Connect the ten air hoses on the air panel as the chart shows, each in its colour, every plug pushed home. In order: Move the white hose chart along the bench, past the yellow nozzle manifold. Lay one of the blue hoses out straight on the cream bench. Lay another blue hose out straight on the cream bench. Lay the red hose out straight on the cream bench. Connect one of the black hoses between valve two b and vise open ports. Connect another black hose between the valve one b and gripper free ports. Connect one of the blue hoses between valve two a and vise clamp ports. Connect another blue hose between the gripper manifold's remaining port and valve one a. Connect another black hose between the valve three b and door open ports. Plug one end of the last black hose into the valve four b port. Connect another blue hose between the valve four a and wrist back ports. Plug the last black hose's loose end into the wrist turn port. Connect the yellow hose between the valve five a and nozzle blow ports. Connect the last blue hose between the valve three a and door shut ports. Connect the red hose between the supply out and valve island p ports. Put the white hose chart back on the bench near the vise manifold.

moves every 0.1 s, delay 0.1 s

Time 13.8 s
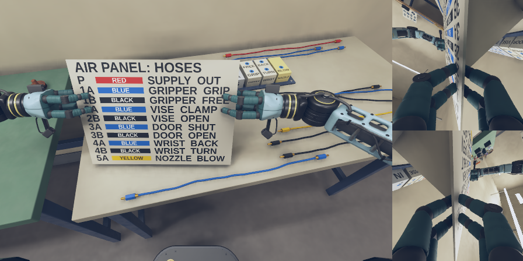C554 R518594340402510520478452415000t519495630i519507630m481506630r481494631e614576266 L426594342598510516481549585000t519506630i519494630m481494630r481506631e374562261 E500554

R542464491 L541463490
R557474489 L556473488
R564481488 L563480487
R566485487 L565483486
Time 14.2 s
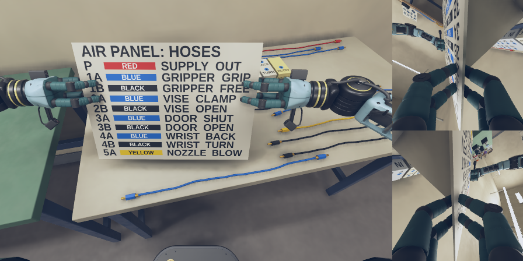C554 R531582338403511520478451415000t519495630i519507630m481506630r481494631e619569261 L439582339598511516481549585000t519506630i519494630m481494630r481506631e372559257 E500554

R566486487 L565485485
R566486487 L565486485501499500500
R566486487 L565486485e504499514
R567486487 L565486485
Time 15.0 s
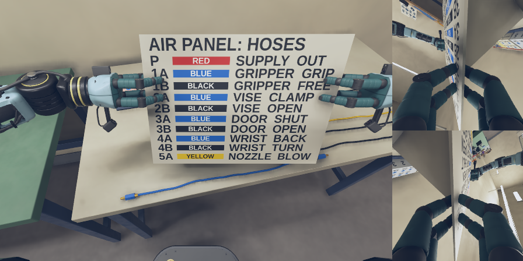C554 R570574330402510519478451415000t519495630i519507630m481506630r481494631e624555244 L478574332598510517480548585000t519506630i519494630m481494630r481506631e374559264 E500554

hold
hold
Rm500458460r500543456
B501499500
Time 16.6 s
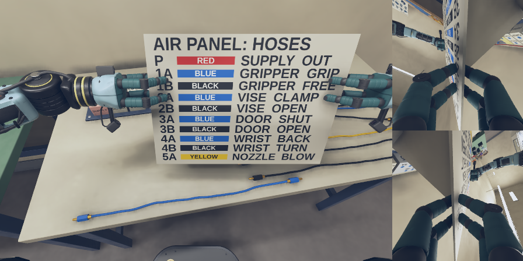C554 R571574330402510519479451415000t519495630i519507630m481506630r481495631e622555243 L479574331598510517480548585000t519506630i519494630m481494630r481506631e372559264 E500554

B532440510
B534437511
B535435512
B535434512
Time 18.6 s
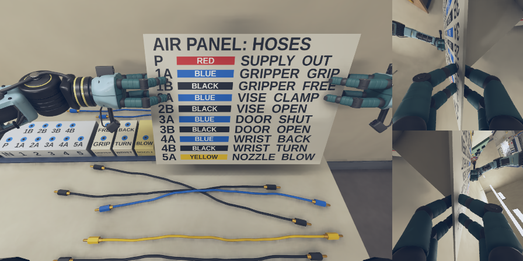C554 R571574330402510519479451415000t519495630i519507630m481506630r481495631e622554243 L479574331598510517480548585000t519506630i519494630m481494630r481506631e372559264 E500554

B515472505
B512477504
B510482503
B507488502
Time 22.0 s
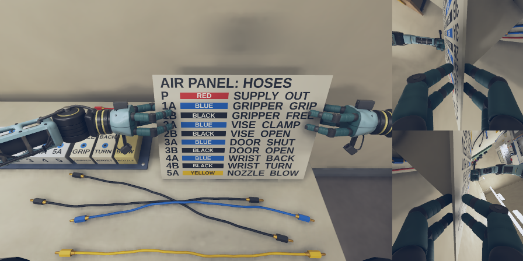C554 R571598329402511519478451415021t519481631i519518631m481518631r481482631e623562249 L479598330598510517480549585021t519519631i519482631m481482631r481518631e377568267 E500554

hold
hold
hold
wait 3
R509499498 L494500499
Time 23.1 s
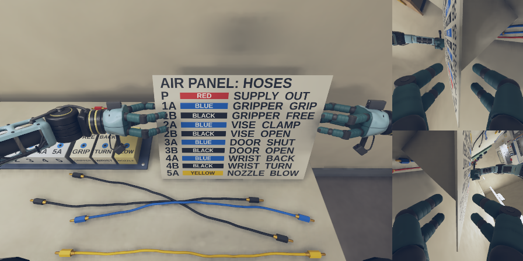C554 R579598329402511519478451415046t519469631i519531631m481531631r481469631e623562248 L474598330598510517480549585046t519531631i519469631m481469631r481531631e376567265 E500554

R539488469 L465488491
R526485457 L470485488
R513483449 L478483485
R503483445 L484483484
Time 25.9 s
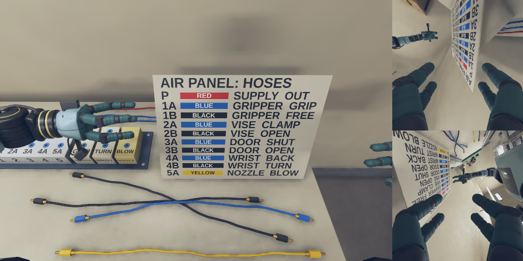C554 R588587292402511519478451415046t519469631i519531631m481531631r481469631e620532226 L459587321598510517480548585087t519552633i519449634m481449634r481550634e370556248 E500554

Li500489498m500489498
hold
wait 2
Rt500495502i500505502m500506502r500495501
Rt500484503i500517503m500517503r500484502
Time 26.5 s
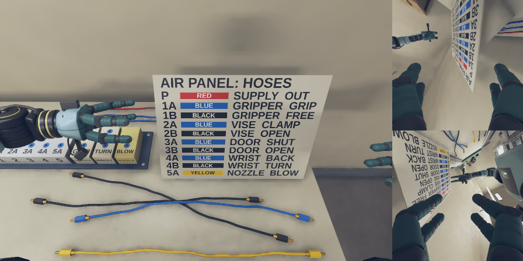C554 R588587292402511519478451415046t519469631i519531631m481531631r481469631e620532226 L459587321598510517480548585112t519566631i519434631m481434631r481566631e370556248 E500554

Rt500473501i500527501m500528501r500473501
Rt500472499i500529499m500529499r500471499
Rt500481497i500521497
Rm500511498r500489498
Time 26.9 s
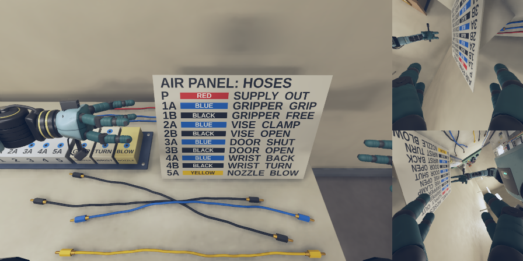C554 R588587291402511519478451415095t519443633i519555633m481555633r481445633e620532226 L459587321598510517480548585112t519566631i519434631m481434631r481566631e370556248 E500554

hold
Rr500498499
Ri500501500
B500505499
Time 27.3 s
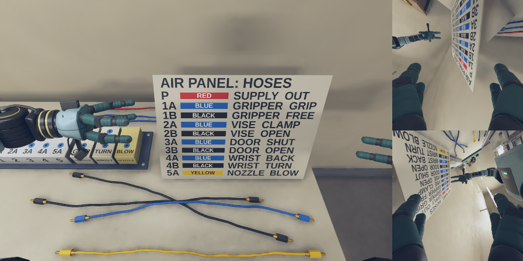C554 R588587292402511519478451415111t519434631i519566631m481566632r481435631e620532226 L459587321598510517480548585112t519566631i519434631m481434631r481566631e370556248 E500554

B500513498
B500523496
B499532495
B499542493
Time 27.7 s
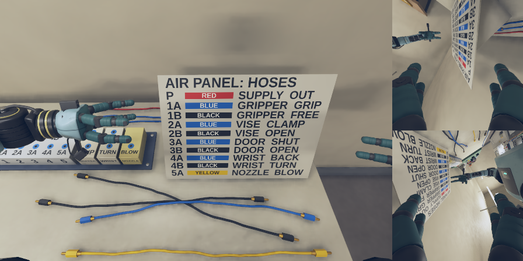C554 R588587291402510519479451415111t519434631i519566631m481566632r481434631e621532227 L458587321598511517480548585112t519566631i519434631m481434631r481566631e370556248 E500554

B499550491
B500556490
B500562490
B500567489
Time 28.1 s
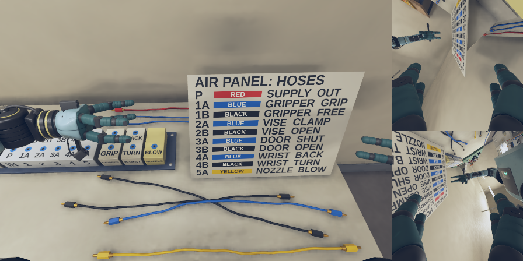C554 R588587292402511519478451415111t519434631i519566631m481566632r481434631e623532227 L459587321598510517480548585112t519566631i519434631m481434631r481566631e372556248 E500554

B499570488
R498499499 B499572487
B500573487
B500572488
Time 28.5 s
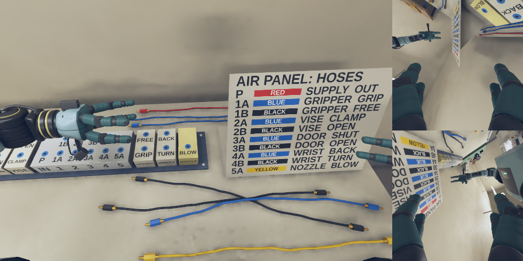C554 R588587292402511519478451415111t519434631i519566631m481566632r481434631e624532227 L459587321598510517480548585112t519566631i519434631m481434631r481566631e373556248 E500554

B500570489
B499566489
B500562489
B499556490
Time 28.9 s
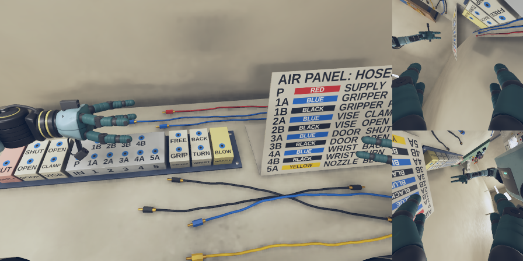C554 R589587292402511519478451415111t519434631i519566631m481566632r481434631e624532227 L459587321598510517481549585112t519566631i519434631m481434631r481566631e373556248 E500554

B500549492
B499540493
B500532495
B500522496
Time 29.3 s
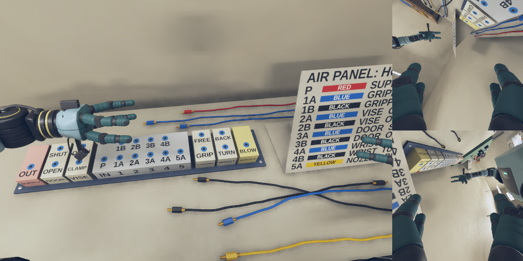C554 R589587292402511519478451415111t519434631i519566631m481566632r481434631e623532227 L459587321598510517481549585112t519566631i519434631m481434631r481566631e372556248 E500554

B500513498
hold
hold
hold
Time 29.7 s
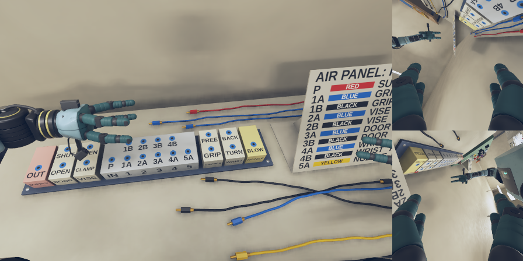C554 R589587292402511519478451415111t519434631i519566631m481566632r481434631e621532226 L459587321598510517481549585112t519566631i519434631m481434631r481566631e370556248 E500554

hold
hold
hold
hold
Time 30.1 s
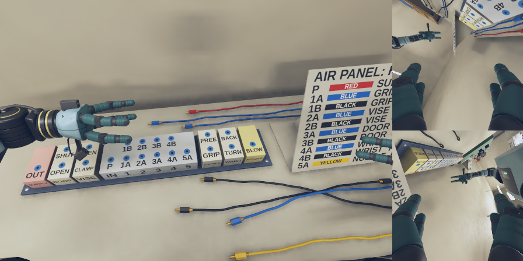C554 R588587292402511519478451415111t519434631i519566631m481566632r481434631e620532226 L459587321598510517480549585112t519566631i519434631m481434631r481566631e370556248 E500554

hold
R484500509499499505500t500504500i500495500m500495499r500505500 L510506505497496499500t500495500i500505500m500505500r500495500
R468500519497498510500t500513500i500488500m500488499r500512500 L520512512493492499500t500487500i500512500m500512500r500488500
R454499528495498513500t500513500i500488500m500489500r500512500 L529518517489488499500t500487500m500512500r500488500
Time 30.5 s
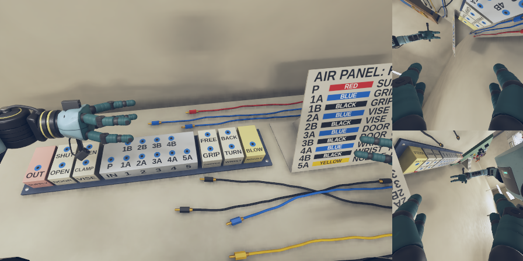C554 R586587293402508518480451415110t519437631i519564631m481563631r481437631e621533227 L460588322598510518479550584110t519563631i519437631m481436631r481563631e370557249 E500554

R449498532494499514500t500512500i500489500m500489500r500511500 L533519520488486499500t500488500i500511500m500511500r500489500
R446497533493501513500t500512498i500489500m500488500r500511500 L534518520487485499500t500488498i500511500m500511500r500489500
R445495533492502512500t500512492i500489498m500489498r500511496 L534517520487484499500t500488492i500511499m500511498r500489497
R444494535490504511500t500515486i500489493m500489492r500511491 L534516521486483499500t500485485i500511493m500511492r500489491
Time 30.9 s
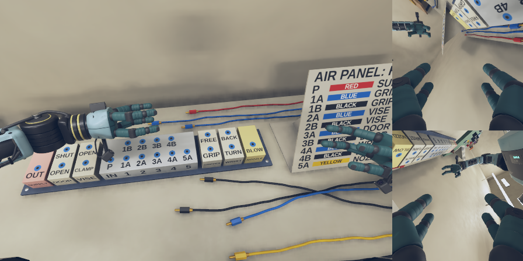C554 R570586303402495517489443419078t519454630i519549631m481549631r481451631e623542233 L471594328594512531468561573078t519545630i519451632m481451631r481549631e371561255 E500554

R444493537489505509500t500515484i500487486m500486485r500515485 L534516522485482499500t500485484i500512487m500513486r500486485
R444492539487508508500t500512487i500484483m500485483r500515484 L534515522483481499500t500488487i500516482m500515483r500485483
R445492540486510506500t500509491i500487486m500488486r500512487 L533514522483481500500t500491492i500513485m500513486r500488487
R448492541484512505500t500508496i500491490m500491491r500509491 L531512521483481500500t500492496i500510489m500510490r500491491
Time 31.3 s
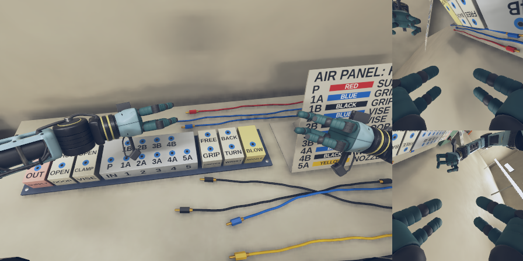C554 R552584316404486523492432427043t519472612i519532617m481532617r481469616e624552240 L482599336587518546457572554044t519528612i519468618m481468617r481531616e375568264 E500554

R452493541483513503500t500510498i500492494m500491495r500508495 L530510521483480501500t500490498i500508494m500509494r500491495
R458495541482515502500t500504499i500492496m500491497r500509497 L527508520482480501500t500494499i500509497m500508497r500491497
R463497540481517501500t500505499i500491498m500491498r500509498 L525507518482481501500t500495500i500509499m500509499r500491499
R469500538481518500500t500507497i500494496m500495496r500506496 L522505517483481501500t500494497i500507496m500506496r500494496
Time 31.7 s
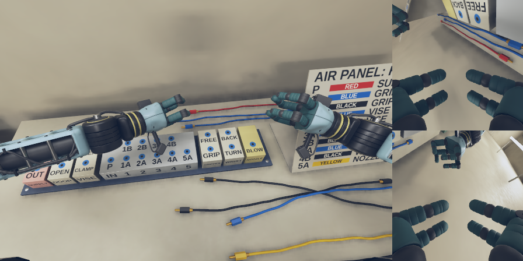C554 R537583330408488538486420442024t519481609i519522609m481521610r481479610e623561246 L491603343576528559447580529024t519518609i519478610m481479610r481521610e382575273 E500554

R475502535480518499500t500503500i500496500m500496500r500503500 L520504515484482501500t500498500i500504500m500504500r500496500
R481504532481519498500t500503498i500493496m500492496r500507496 L517503513485483502500t500496497i500507496m500507496r500493496
R486505529481519497500t500498501i500499501m500499501r500501501 L515502511486484502500t500502501i500501501m500501501r500499501
R491508526481519496500t500498501 L512501510486484502500r500501501
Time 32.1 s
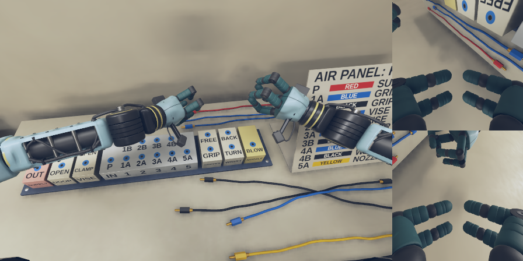C554 R530584343418498557477410464013t519486607i519515607m481514607r481486607e621567252 L497605349563541566443582504012t519514607i519486607m481486607r481514607e391579282 E500554

R495510523481518496500 L510500508487485502500
R500512520481519496500 L508500507487485502500
R503512517481519496500i500500501r500499501 L507500506487486503500
R506513514482519496500 L506499506487486503500
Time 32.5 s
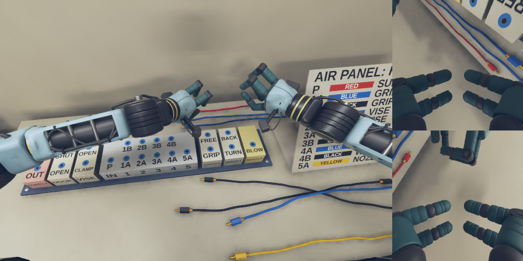C554 R528587351431514571469406488016t519484609i519516608m481516609r481484608e619572256 L500606352551552569442580482016t519516609i519484609m481484609r481516609e399581288 E500554

R508514512482519496500 L504499505488486503500
R510515509482519496500 L502499505488486503500
R512515506482519496500 L501499504488486503500
R513515502482519495500 L499500504487486503500
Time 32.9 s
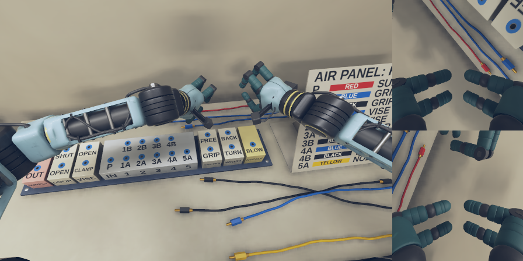C554 R532593355447532579465407515016t519484609i519516609m481516609r481484609e616578258 L501606354538563567444574462016t519516609i519484609m481484609r481516609e407580293 E500554

R514516499482518495500 L498500503487486503500
R515516496482518495500 L496501503487486503500
R516516493482518495500 L495502503487485503500
R516516490482518495500 L493503504486485503500
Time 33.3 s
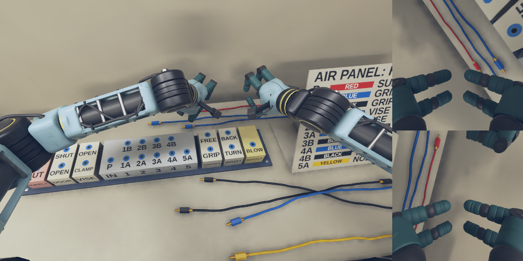C554 R537599355465550579466415540016t519484609i519516609m481516609r481484609e613580261 L501607355526574562449565444016t519516609i519484609m481484609r481516609e414579297 E500554

R516516487481517495500 L492504504486485502500
R515516484480517495500 L489506504485484502500
R514515481480516495500 L486508504484484502500
R511514478480515495500 L483511504483483502500
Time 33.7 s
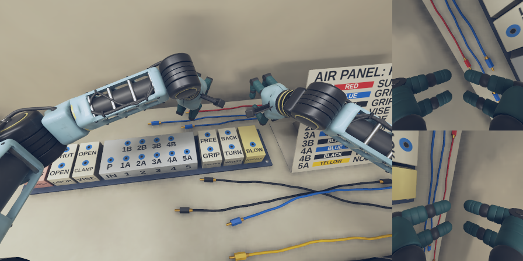C554 R543604351483568572472427562016t519484609i519516609m481516609r481484609e611582265 L498609357514584553459553426016t519516609i519484609m481484609r481516609e420578300 E500554

R509513476480514495500 L481513504482483502500
R506512475481512496500 L478516504482482501500
R503511475481510497500 L475520504482482500500
R499509476482508498500 L472523504482482500500
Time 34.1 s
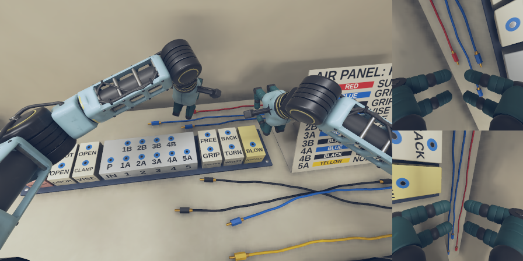C554 R546609343496582557480443580016t519484609i519516609m481516609r481484609e609583268 L492614358503593537474536410016t519516609i519484609m481484609r481516609e424578301 E500554

R495508476483507499500 L469527504482482499500
R491506478484505501500 L467530503482482499500
R488506479485503502500 L464534502482482498500
R485505481487502503500 L462535501483482498500
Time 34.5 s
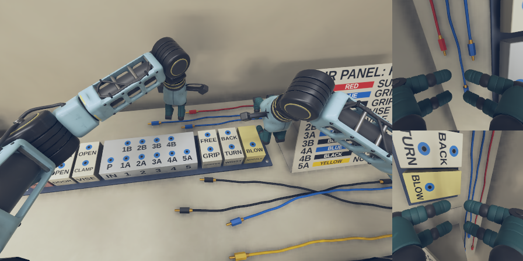C554 R545612335500591541487459590016t519484609i519516609m481516609r481484609e606584272 L482623359499599517493517402016t519516609i519484609m481484609r481516609e425579300 E500554

R484504483488501504500 L463535499485483497500
R488502489492500503500 L472525499490488498500
hold
hold
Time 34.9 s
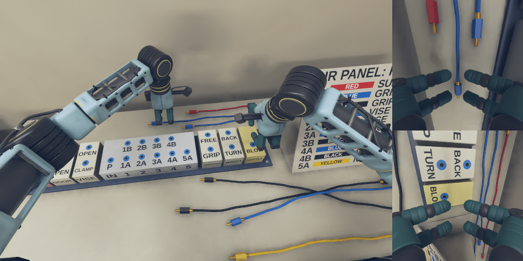C554 R541613330497595530489470595016t519484609i519516609m481516609r481484609e603586274 L471633359500600500511500401016t519516609i519484609m481484609r481516609e424582299 E500554

R499499498
hold
hold
hold
hold
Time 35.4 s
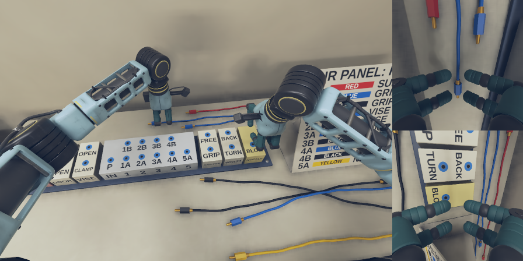C554 R540613330496596529489470595016t519484609i519516609m481516609r481484609e602586275 L470634359500600500512500401016t519516609i519484609m481484609r481516609e423582299 E500554

R500500500
L500499500
hold
hold
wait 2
